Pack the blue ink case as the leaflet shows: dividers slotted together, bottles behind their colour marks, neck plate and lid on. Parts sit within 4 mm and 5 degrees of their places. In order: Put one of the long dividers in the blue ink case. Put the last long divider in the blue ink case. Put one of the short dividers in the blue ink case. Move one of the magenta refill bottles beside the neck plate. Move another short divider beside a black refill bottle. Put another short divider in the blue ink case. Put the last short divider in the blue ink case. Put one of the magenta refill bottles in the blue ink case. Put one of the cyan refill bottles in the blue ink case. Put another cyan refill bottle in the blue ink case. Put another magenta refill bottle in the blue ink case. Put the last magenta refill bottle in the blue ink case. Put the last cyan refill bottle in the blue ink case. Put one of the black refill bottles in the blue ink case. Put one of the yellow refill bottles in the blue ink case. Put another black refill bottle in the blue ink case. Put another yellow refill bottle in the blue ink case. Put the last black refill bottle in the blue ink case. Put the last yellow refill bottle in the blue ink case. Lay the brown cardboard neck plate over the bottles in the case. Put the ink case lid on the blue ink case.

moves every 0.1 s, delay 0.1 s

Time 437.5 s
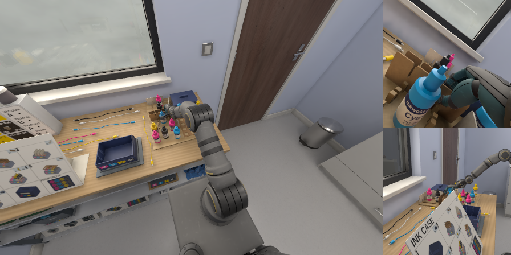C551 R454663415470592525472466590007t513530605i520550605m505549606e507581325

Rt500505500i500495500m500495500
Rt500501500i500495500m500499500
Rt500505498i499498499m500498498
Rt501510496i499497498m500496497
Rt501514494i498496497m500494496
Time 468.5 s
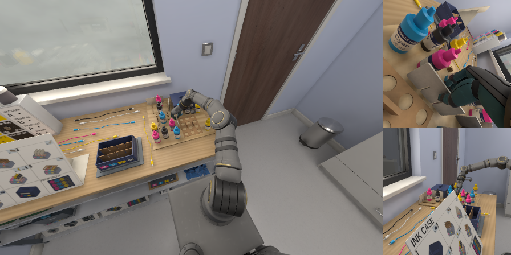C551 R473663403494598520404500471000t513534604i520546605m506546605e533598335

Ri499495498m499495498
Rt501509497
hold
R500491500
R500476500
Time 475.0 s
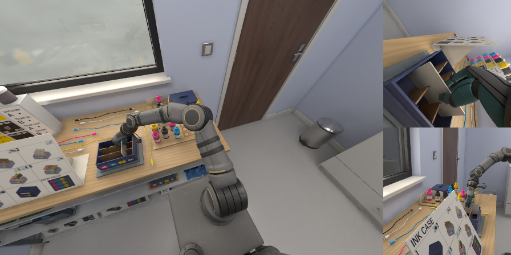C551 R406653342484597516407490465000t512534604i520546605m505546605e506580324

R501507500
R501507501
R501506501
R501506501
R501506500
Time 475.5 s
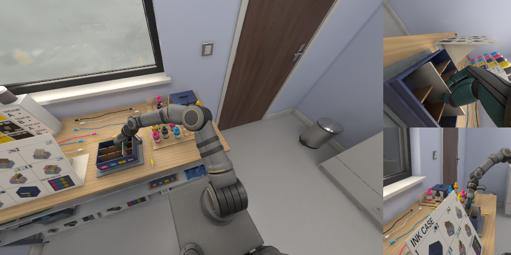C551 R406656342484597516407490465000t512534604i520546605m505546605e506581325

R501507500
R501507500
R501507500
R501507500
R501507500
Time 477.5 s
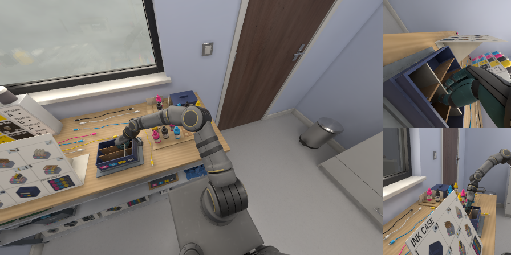C551 R406658342484597516407490465005t512532604i520549605m505549605e505582325

R501450500
R501458500t501497500
R501473500
R500486501
hold
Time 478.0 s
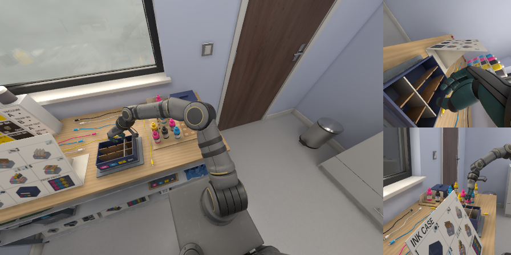C551 R406641342484597516407490465016t512525604i520554605m505554606e508574321

hold
hold
hold
B499496501
B498488501
B497478502
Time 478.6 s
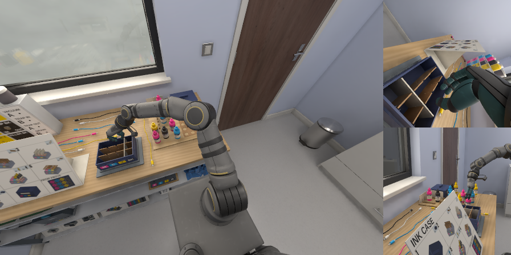C551 R406639342484597516407490465016t513525604i520554605m505554606e508574321

B495469503
B493461505
B492453506
B492446506
B491440506
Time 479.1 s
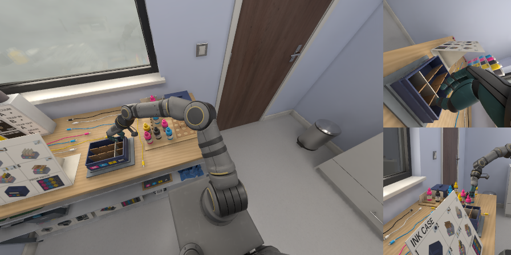C551 R406639342484597516407490465016t513525604i520554605m505554606e508574321

B489434507
B488430508
B488427509
B489425509
B488424508
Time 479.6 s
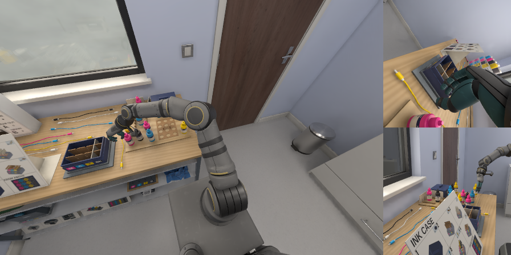C551 R406639342484597516407490465016t513525604i520554605m505554606e508574321

B488425508
B488427508
B489429508
B489433508
B490438507
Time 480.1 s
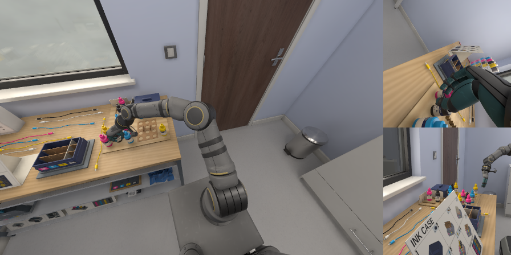C551 R406639342484597516407490465016t513525604i520554605m505554606e508574321

B491444506
B492451505
B494459505
B495468504
B496476503
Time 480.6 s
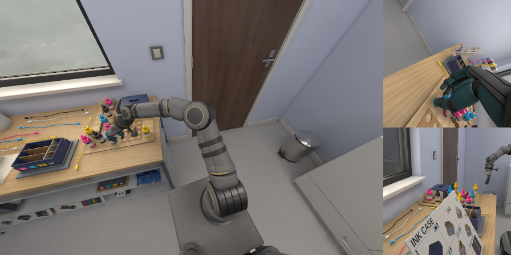C551 R405639342484597516407490465016t513525604i520554605m505554606e507574321

B497486501
B500494501
B502496504
B506492511
B510487518
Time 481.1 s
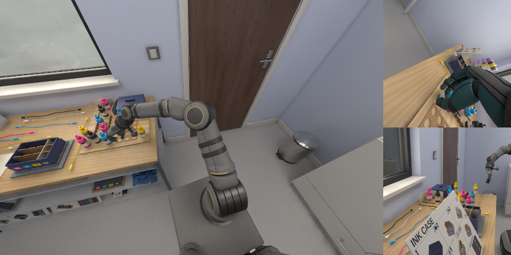C551 R406639342484597516407490465016t513525604i520554605m505554606e508574321

B514481526
B518476533
B522471539
B526467545
B529463552
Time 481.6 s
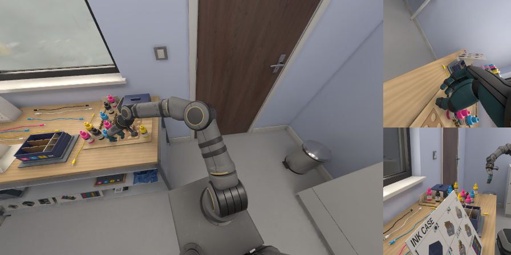C551 R406639342484597516407490465016t513525604i520554605m505554606e508574321

B533459558
B536455564
B540451569
B542448573
B545445576
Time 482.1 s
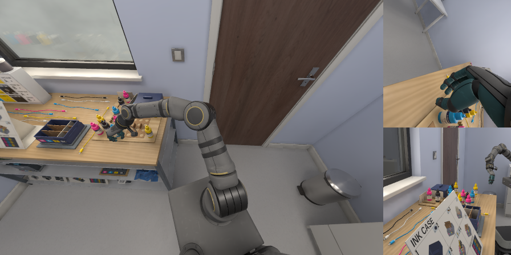C551 R406639342484597516407490465016t513525604i520554605m505554606e508574321

B546444580
B549442583
B550440585
B551439586
B551439588
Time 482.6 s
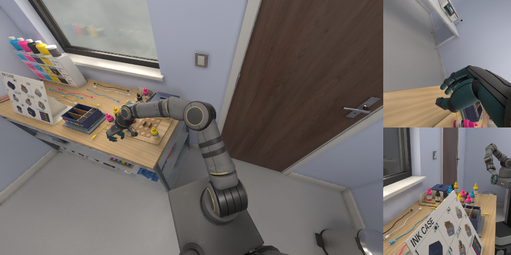C551 R406639342484597516407490465016t513525604i520554605m505554606e508574321

B552439588
B551438588
B551439587
B550440585
B549442583
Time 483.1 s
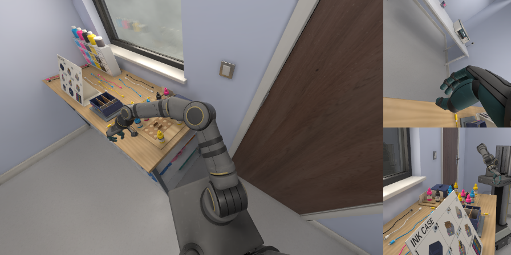C551 R405639342484597516407490465016t513525604i520554605m505554606e507574321

B546443580
B544446577
B542448573
B540452568
B537455563
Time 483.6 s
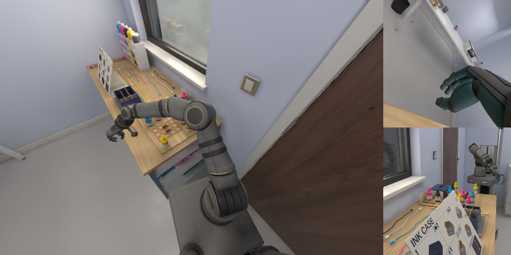C551 R405639342484597516407490465016t513525604i520554605m505554606e507574321

B533458558
B529462553
B526467546
B523471540
R500500500 B518476533
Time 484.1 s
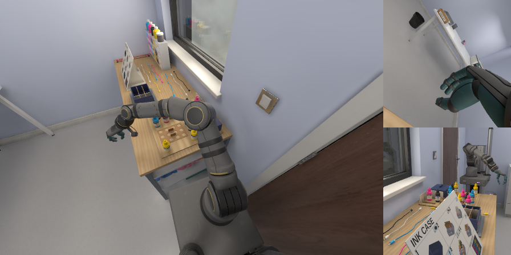C551 R405639342484597516407490465016t513525604i520554605m505554606e507574321

B514481526
B510487518
B506492511
hold
hold
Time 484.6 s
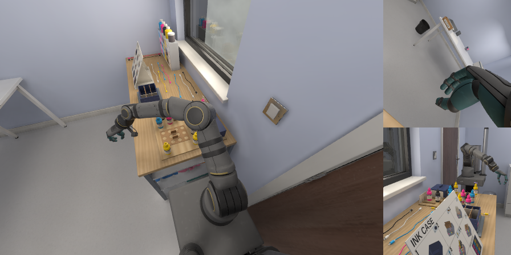C551 R406639341484597516407490465016t513525604i520554605m505554606e508574321

hold
hold
R506484505499505500500t500499500i500501500m500501500
R514470511499511500500t500494500i500507500m500507500
R528464523498517500500t500489500i500511500m500511500
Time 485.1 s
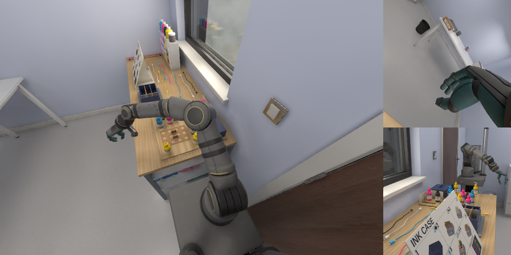C551 R406638342484597516406490466017t513525604i520554605m505554606e508574321

R542472533498521500500
R551484543497523500500t500494500
R555493546497524500500
R556498547497524500500
R557500547497524501500
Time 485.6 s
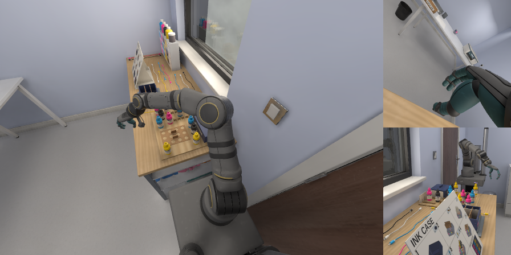C551 R419628353488598517401489491037t513514604i520565605m505564606e519563315

R557500547497524501500
R557500547497524501500
R556499547498524501500
R556500547498524501500
R556499546498524501500
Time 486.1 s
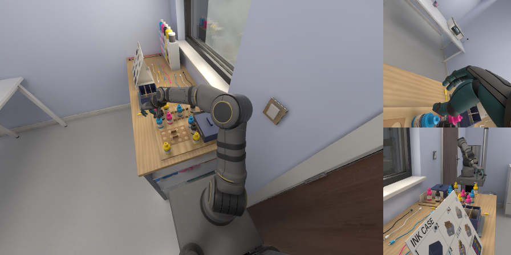C551 R445628375493598516405488529038t513514604i520565605m505565606e528560311

R556500547498524501500
R556500547498524501500
R557500547498524502500
R557500546499524502500
R557499546499524502500
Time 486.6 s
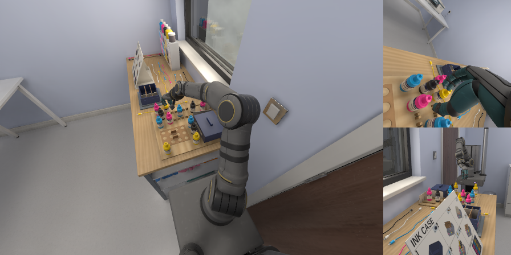C551 R466628393496599515419488557038t513514604i520565605m505565606e531560311

R556500546499524502500
R556499547499524502500
R556500547499524502500
R556500547500524502500
R556504546500524502500
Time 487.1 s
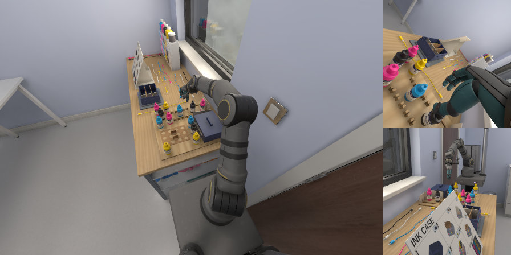C551 R491628414497599513447487584038t513514604i520565605m505565606e532564316

R555508545500524502500
R552519543500524502500
R545530538500523502500
R533539528501521502500
R520540517501517502500
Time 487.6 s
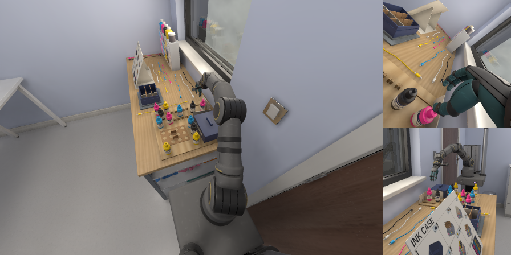C551 R514633433499599513478487597038t513514604i520565605m505565606e531575325

R509529508501511501500
hold
hold
hold
hold
